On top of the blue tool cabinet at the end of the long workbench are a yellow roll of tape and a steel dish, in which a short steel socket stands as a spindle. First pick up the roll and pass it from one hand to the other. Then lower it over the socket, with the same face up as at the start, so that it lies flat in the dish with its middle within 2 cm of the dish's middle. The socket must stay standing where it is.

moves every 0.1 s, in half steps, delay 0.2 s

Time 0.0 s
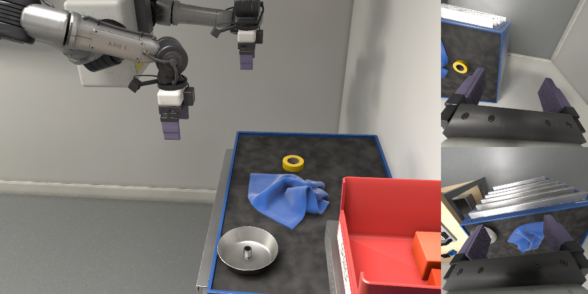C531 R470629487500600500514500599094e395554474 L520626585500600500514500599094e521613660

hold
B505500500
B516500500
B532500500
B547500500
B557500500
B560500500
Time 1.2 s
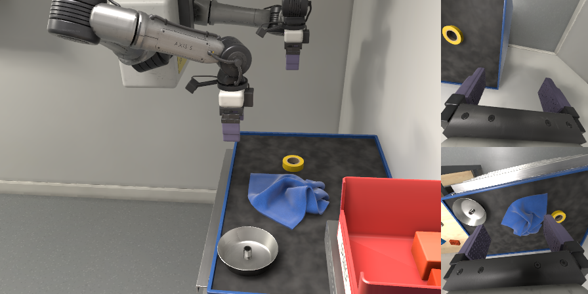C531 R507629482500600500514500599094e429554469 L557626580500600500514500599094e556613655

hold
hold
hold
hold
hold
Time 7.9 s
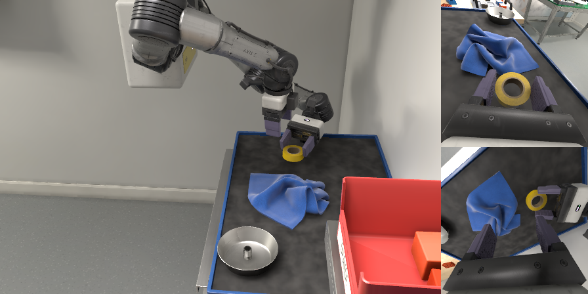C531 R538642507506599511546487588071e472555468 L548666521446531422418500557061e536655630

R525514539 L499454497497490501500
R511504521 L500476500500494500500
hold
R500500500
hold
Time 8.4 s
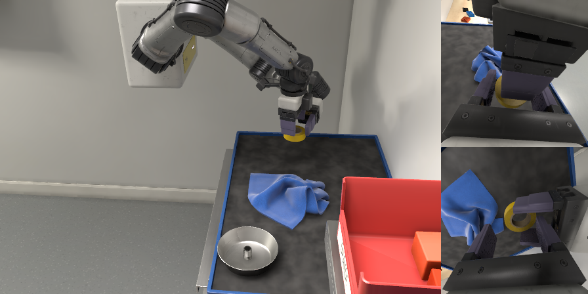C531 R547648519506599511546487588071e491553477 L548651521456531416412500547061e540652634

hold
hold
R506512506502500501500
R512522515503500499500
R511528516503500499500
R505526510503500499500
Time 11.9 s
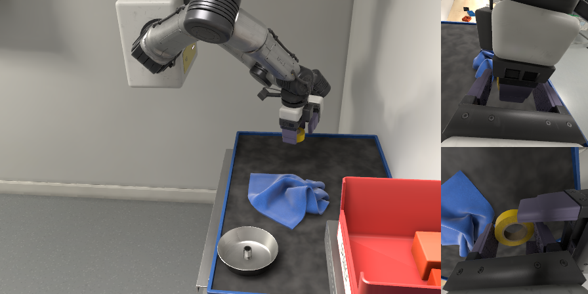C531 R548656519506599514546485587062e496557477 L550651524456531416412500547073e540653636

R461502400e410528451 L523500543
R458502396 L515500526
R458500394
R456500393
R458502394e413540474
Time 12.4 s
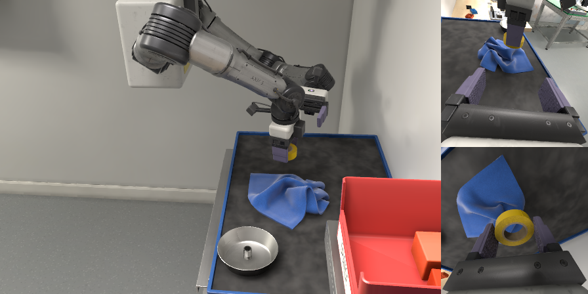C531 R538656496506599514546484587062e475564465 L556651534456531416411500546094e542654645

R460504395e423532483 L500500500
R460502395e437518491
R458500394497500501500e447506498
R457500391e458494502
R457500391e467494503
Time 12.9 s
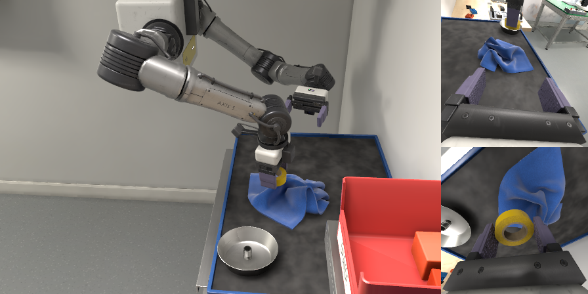C531 R528657469506599515546484587062e453574458 L556651534456531416412500547094e542654645

R457500391e475494503
R458500394
R460500397
R466500415498500499500
R474500436
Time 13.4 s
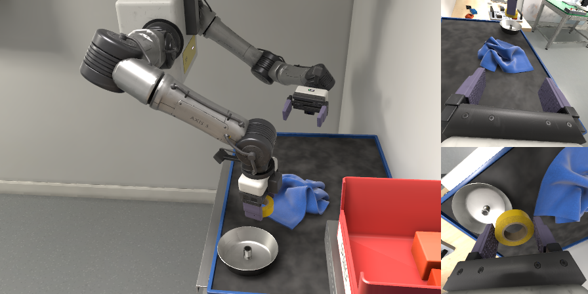C531 R517657442506599514546485588062e445574459 L555651534456531416412500547094e542654645

R484500462
R494500482
hold
hold
hold
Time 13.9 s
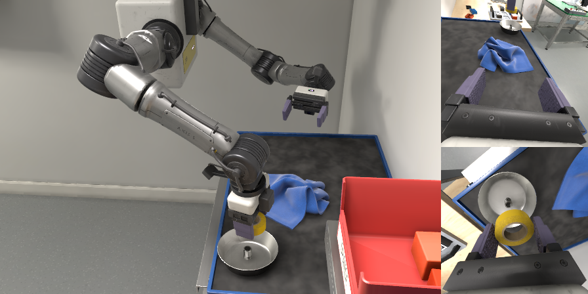C531 R512657430507599513546485588062e444576458 L555651534456531416412500547094e542654645

R497518501
R493540503502500501500
R490564505
R490576505
R491568504
R496552502
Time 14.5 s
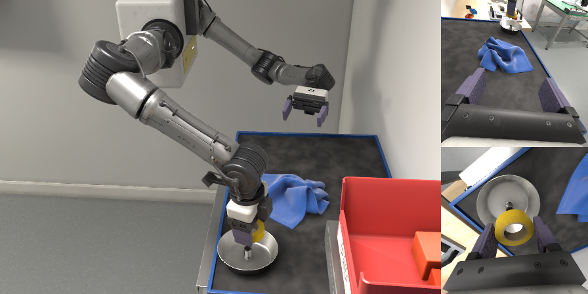C531 R511664430506599514546485588062e444580457 L555651534456531416412500547094e542654645

R500536500
R501532498
R500530500
R500526500
R500516500
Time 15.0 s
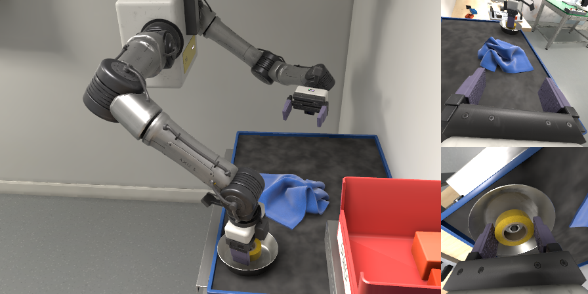C531 R510677431506599514546485588062e445589456 L555651534456531416412500547094e542654645

hold
R500500500
hold
R500500500502502501514
R500500500502500501508
R500500500500500500500
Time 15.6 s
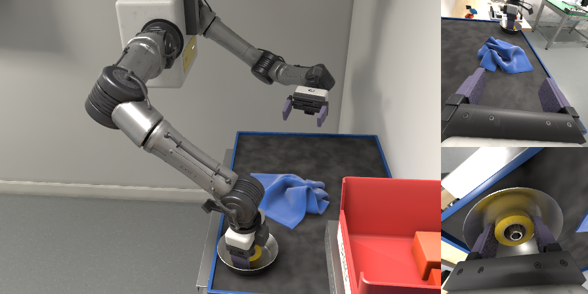C531 R510681431506599514546485588062e445592455 L555651534456531416412500547094e542654645

hold
R500498500
R500486500
R500470500
R500446500
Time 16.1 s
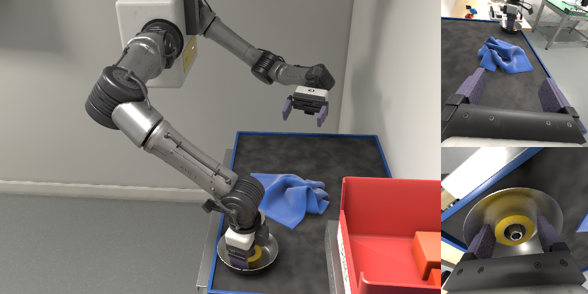C531 R510681431506599514546485587070e445592455 L555651534456531416412500547094e542654645

R500428500500500500524e496440510
R501412498e496428514
R501410498
R501424498
R499448502
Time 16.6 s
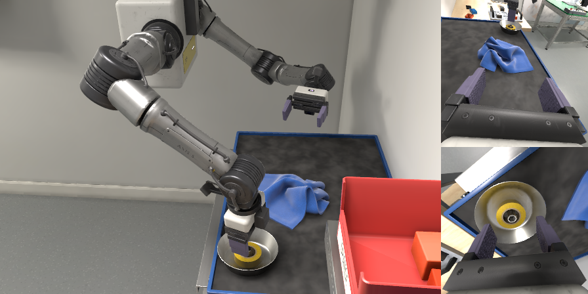C531 R510667431506599514546485587075e444580457 L555651534456531416412500547094e542654645

R499476502
hold
hold
R500500500
hold
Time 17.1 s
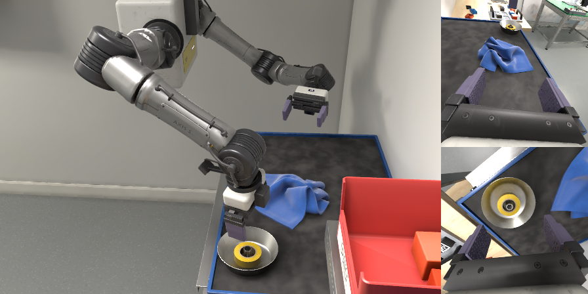C531 R510655431506599514546485587094e443573459 L555651534456531416412500547094e542654645

hold
hold
hold
hold
hold
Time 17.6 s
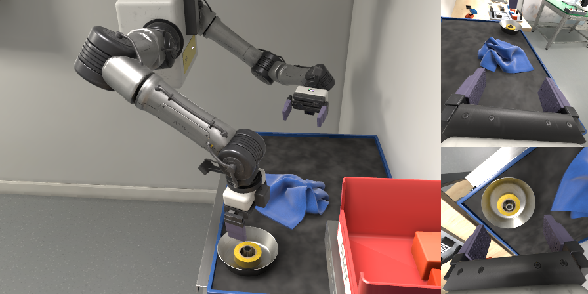C531 R510655431506599514546485587094e443573459 L555651534456531416412500547094e542654645

hold
hold
hold
hold
hold
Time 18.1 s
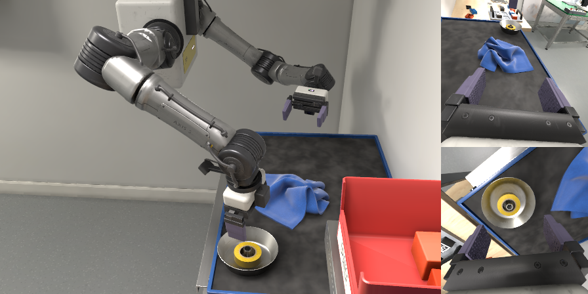C531 R510655431506599514546485587094e443573459 L555651534456531416412500547094e542654645

done
